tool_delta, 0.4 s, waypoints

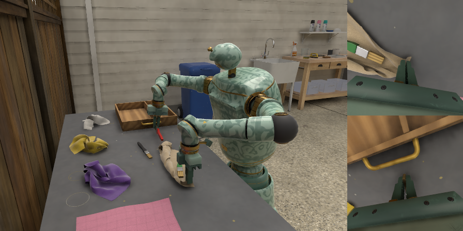R -102 522 1298, -11 99 -4, 97 12 23, 7. L 56 532 786, 0 100 -1, 32 0 -95, 2. Base. Camera 563, 0 33 94, 100 0 0

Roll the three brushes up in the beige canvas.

R498488501508500497498 L500500500500500500501 B500500500
